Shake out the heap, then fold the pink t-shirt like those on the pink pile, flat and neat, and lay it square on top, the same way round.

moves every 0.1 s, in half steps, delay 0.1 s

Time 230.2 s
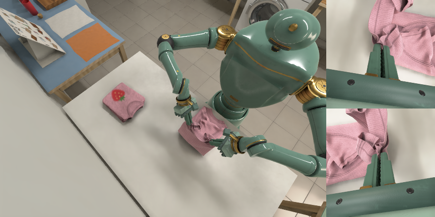C565 R535687318525582449429480432003e505649416 L561689293449582526568521570003e658654261

R531516528494470515500 L531516528485528506500
R528526526494472515500 L528524526484530508500
R527532525492472517500 L527530525484530508500
R525536523492470517500 L525538523482528507500
R522538524492470517500 L525540523482528507500
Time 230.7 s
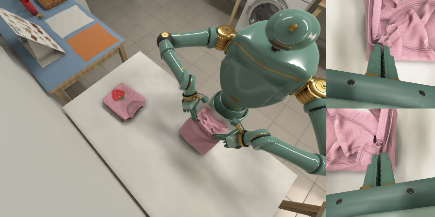C565 R544694327526583450456464417003e505652421 L570696301450582528583536543003e664656261

R524540525494472515500 L525540523484528508500
R525540526494472515500 L527540525484528508500
R528536526492472517500 L528538523482528507500
R529534529492472517500 L528536526482528507500
R529534529494472518500 L529536529482528507500
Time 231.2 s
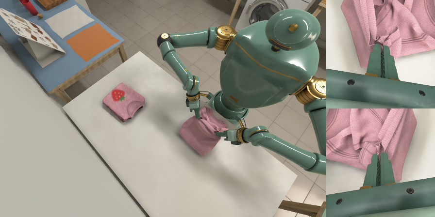C565 R551704333526583452486454412003e505655424 L576707308452583527588546513003e667659261

R530536530494472518500 L530536527482526507500
R530538530494472518500 L531536528481526506500
R529536529494474518500 L530536530482526507500
R525530523495478514500 L525530523485522506500
R520522517497484510500 L518522516489516504500
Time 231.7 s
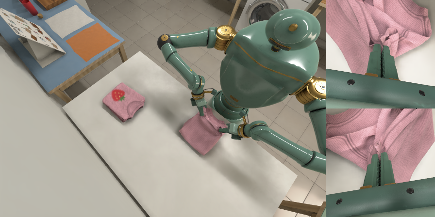C565 R557714340524585453513449415003e505658425 L583716315453585526585551486003e669662261

R510512510498492506500 L508512509
L502504504
L502500501498500499500
hold
hold
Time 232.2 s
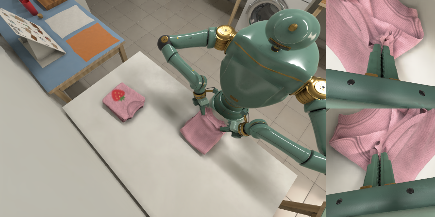C565 R560717343524585453522448417003e505659425 L586719317453585524583552477003e669663262

hold
R502502504499498502500 L503502502499502502500
R504504508 L508506506500504503500
R506508515496496502500 L512508507499504504500
R508510516493494502500 L514510508498506506500
R510512517493492502500 L514512511498506506500
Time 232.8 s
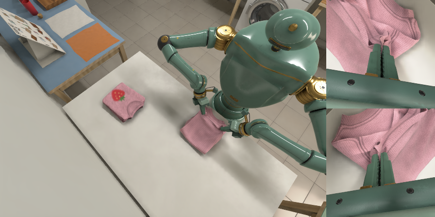C565 R560718344524585452524447418003e505660427 L587720318452584525581553475003e671664262

R510512517496494502500 L516514512498506506500
R510512517494494501500e502502514 L517512510498506506500
R511512516494494501500e502504514 L516512509496506505500
R511512516495494504500 L514514511496506505500
R511512516495494504500 L514514511498506506500
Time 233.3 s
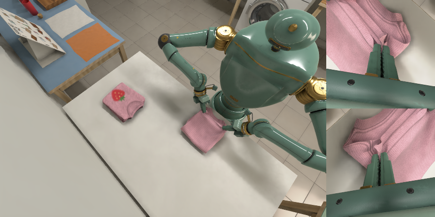C565 R563722348526582449530443423003e506663432 L591724321449582526576557469003e675667263

R510512513496494502500 L514512508499506504500
R507508508497496500500 L509506504
R502504504 L503504502499502502500
L502502501
hold
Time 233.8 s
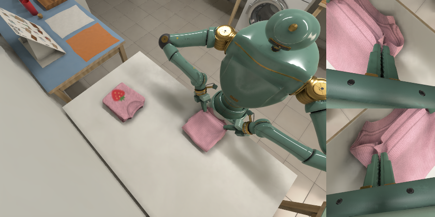C565 R565724351526581448533441426003e506664434 L594726322448581527573559466003e678669263

hold
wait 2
R498498499 L500498497 B498500500
R494498495 L495498494 B496500500
R492498491 L492498491 B494500500
R488500489 L487498488 B491500500
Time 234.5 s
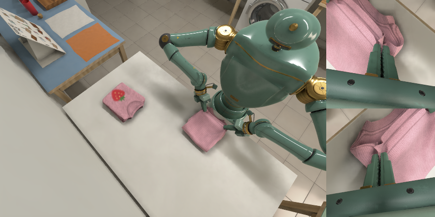C565 R565724351526581448533441426003e507664435 L594726322448581527573559466003e678669264

R485500486 L484498485 B489500500
R482498484 L485498484 B487500500
R480498480 L482500481 B486500500
R480500480 L480498480e488488496 B485500500
R478500479 L478498479 B485500500
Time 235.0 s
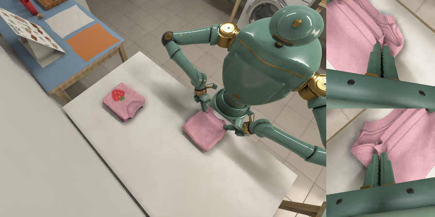C565 R565724351527581448533441426003e512663437 L594726322448581527573559466003e681667269

R479498482499500502500 L480498480 B485500500
R480498483 L482500481 B486500500
R483500482 L483498482 B488500500
R485500484 L485498484 B489500500
R487500488 L487498488 B491500500
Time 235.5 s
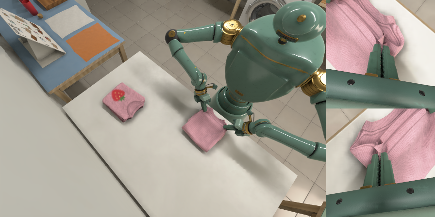C565 R565724350526581447533441426003e516662440 L594726322448581527573559466003e683666272

R492498494 L493498492 B494500500
B497500500
hold
L500500500
hold
hold
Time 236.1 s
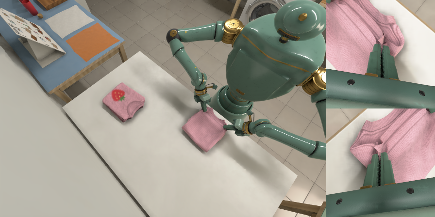C565 R565724351526581447533441426003e518662441 L594726322448581527573559466003e684665274

R502494501 L502494501
R502488501500502500500 L502488501500498500500
R502484501501502498500 L502482501501498498500
R503480502501502498500 L502480504501498498500
R505480504501502498500 L504480505501496498500
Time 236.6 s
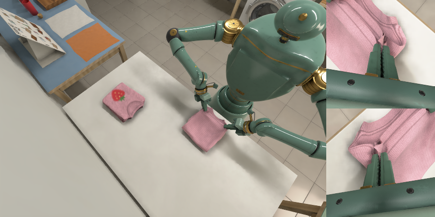C565 R565721351526581447532441425003e518660441 L594723323448581527574559468003e684664274

R505482506501502498500 L506480505
R508482509 L508482506
R510484510 L510484510
R510488510 L510488510
R507492508 L508492509
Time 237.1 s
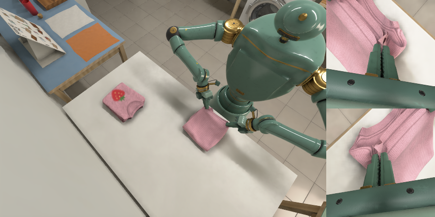C565 R567717353526581447530441425003e517659442 L596719325448581527575559469003e685662274

R505494504
hold
hold
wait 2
R500506503498500499500 L503504502502500501500
R502512504 L503510502500500503500
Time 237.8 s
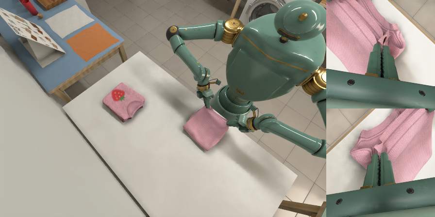C565 R568716353526581448530441425003e517658443 L596719325448581527575558469003e685662274

R504516505496498499500 L504516501501502506500
R502520504493498500500 L506520502501502506500
R501524506493498500500 L504524501501502506500
R501524506494498498500 L504524501501502506500
R501520506496498499500 L504518498501502506500
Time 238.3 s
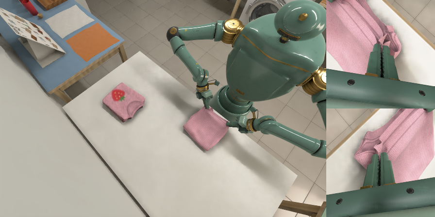C565 R568722354528578444531437428003e518663446 L597724326445578529572562469003e689666275

R499514504497498500500 L504512498501502506500
L503506500
hold
hold
hold
R500500500500500500515 L500500500500500500515
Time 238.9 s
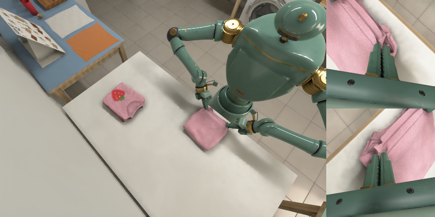C565 R568725355529577443531436430003e519664447 L598726326443576530570565468003e690668275

R500500500500500500507 L500500500500500500507
R502498501
L502498501
hold
hold
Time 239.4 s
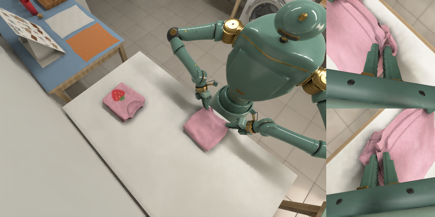C565 R568724355529577443531436430010e519664447 L598727326443576530570564468010e690668275

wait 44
R500498500498500499508 L500498500500500500508
R500496500 L500496500
R499494502500500500504 L503494500500500500510
R499494504 L503492500
R498490506 L506490499
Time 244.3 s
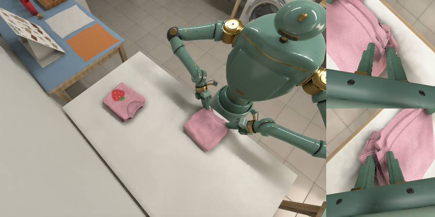C565 R568724355529577443531436430022e519664447 L598725325443576530570564468022e690667275

R496484509 L510484497
R495476514499500502504 L515476494500500500504
R493468520 L518470489
R492472517 L516474492
L508486499
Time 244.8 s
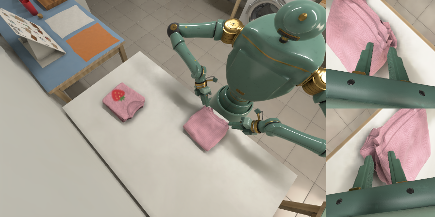C565 R566717359529576442531436430026e519660453 L601720323443576530570565468026e696663275

L502496501
L500500500
hold
hold
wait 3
R500494500504506498504 L503496500502498497504
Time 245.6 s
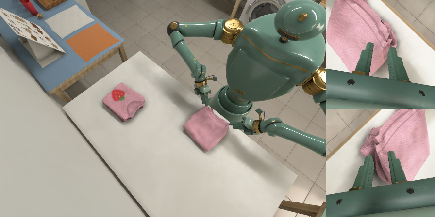C565 R566717359529576442531436430026e519660453 L602719323443576530570564468026e696663275

R496490502508514496500 L504492498505494494500
R495484504512520494500 L505486494507490490500
R495480506515524494503 L508484493510488490503
R495478506518528493500 L506484492511486488500
R494480505518528493500e496482482 L506484495511486486500
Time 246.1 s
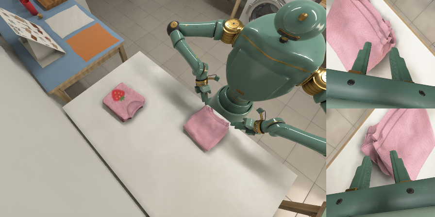C565 R565713360522582447513443419033e519657451 L603716322447579530577560480033e697661275

R495482504518528493500e495478476 L504486498511488486500
R495484504518528493503e496484479 L503490500511488488503
R499486502512528491500e498494486 L501492498510488490500
R500488500507530490500 L501494498506490492500
R497488500504532491500 L500496500505490494500
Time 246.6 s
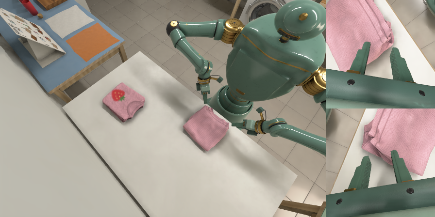C565 R564709360516586452489454412036e518654448 L604714321451581532585553494036e695659275

R496488499502532491500 L500496500505490494500
R498488499502532491500 L500494500505490494500
R498488499502532491503 L500494500505490494503
R498488496502532491500 L500496500506490495500
R498490496502532491500 L500496500506492495500
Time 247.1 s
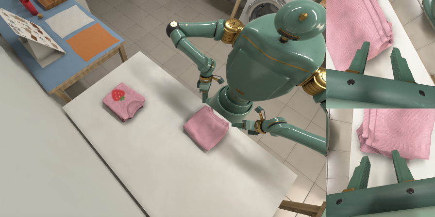C565 R563706360509587451459458419039e518655446 L604712321453583531588548504039e694659274

R498490499502532491500 L500496500505492494500
R497490498502532491500 L500496500505490494500
R497490498502532491500 L500496500505490494500
R498490496503532490505 L502496501505490494505
R498490496503532490500 L500496500505490494500
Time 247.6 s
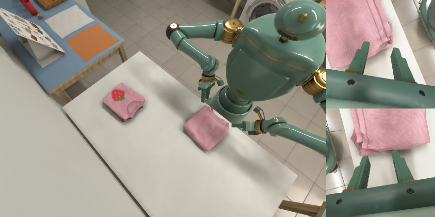C565 R562704359501587451433464435039e517655443 L603712321455584532589542514043e693659274

R497492498503532492500 L500496500505492494500
R498492499503532492500e498490479 L499496502506492495500
R500490497502532491500 L499496502506490495500
R498490496502532491500 L502498501505490494500
R498494496502532491500 L500498500505490494500
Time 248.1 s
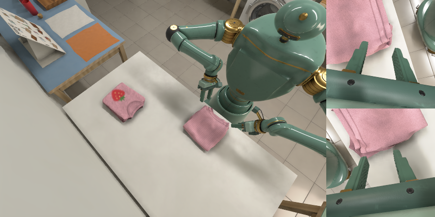C565 R561701358494588453414472458044e517654438 L603711321457585532590536525044e692658274

R498494496502532491500 L499496502505490494500
R501494496503532490500 L499496502505490494500
R501492496503532490500 L499498502505490494500
R499494494503532492504 L499498502505492494504e492494497
R499496494503532492500 L499498504506492495500
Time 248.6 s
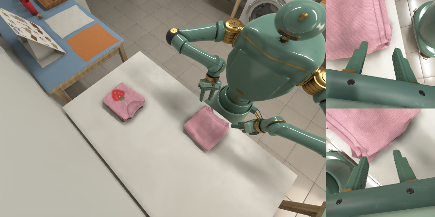C565 R561700357489590458403481486047e517654432 L603710321460586532589529535044e690658274

R499496494502532491500 L499498504506490495500
R502494494502532491500 L499498504505490494500
R502496494502532491500 L498498503505490494500
R500498493502532491500 L498498503505490494500
R500498493503530490500 L498498503505492494500
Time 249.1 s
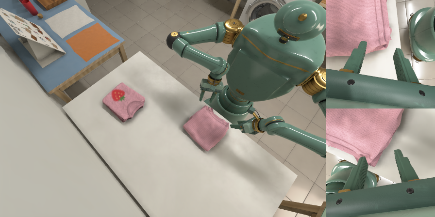C565 R561699355484592465402490519048e518655424 L602710322462586533587521545048e688658273

R503498492503530490500 L498498503505492494500
R503498492503530492500 L498500503505490494500
R503498492502526494500 L499500504504492495500
R502498494501518496500 L500500503504494498500
R501500498500510497500
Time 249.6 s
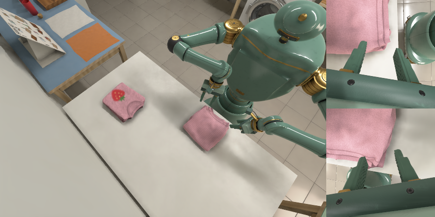C565 R561699353483594470409497541048e519655419 L602710323464587534584515552048e686658273

hold
hold
R500498500500506500500
R502498501501516498500 L500498500500498497500
R502500504500526497500
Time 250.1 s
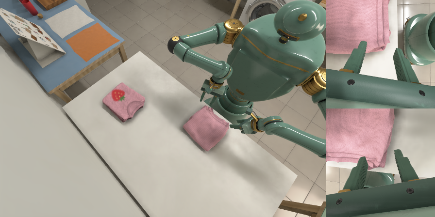C565 R561699353482594472413498549048e519655417 L602710323464587534584514553048e686658273

R502502504498532496500 L499500502500496500500
R502502504499534494500 L500500503500494500500
R503500502501536496500e504488481 L502500501501494498500
R505502504501536496500e504480481 L500500500501496498500
R504504505500536497503 L499500502501496498503
